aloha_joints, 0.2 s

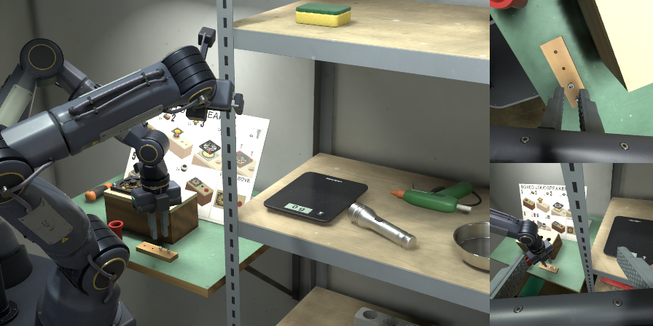R joints 5 -37 -10 105 23 70 128, 298 -283 480, 72 48 -50, 51 -86 -9, 110. L joints -15 49 18 100 -41 51 -55, 428 5 64, 0 0 -100, 91 -41 0, 17. Torso joints 479. Base. Camera -610 -1095 876, 72 57 -39, 62 -79 -2
[-0.260, 0.847, 0.314, 1.748, -0.717, 0.892, -0.955, 0.15, 0.089, -0.647, -0.177, 1.828, 0.406, 1.224, 2.232, 1.00, 0.479, 0.000, 0.000, 0.000]

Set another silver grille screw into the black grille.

[-0.265, 0.862, 0.303, 1.749, -0.722, 0.876, -0.932, 0.15, 0.089, -0.646, -0.178, 1.828, 0.406, 1.224, 2.232, 1.00, 0.479, 0.000, 0.000, 0.000]
